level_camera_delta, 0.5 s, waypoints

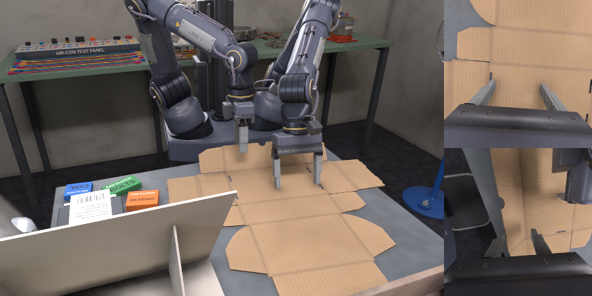R 47 427 821, 1 99 -11, 17 -11 -98, 52. L 182 478 722, 5 96 -28, -99 0 -17, 90. Base. Camera 495, 0 47 88, 100 1 0

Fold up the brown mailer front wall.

R505485464468499493499 L500521504503502500501 B500500500
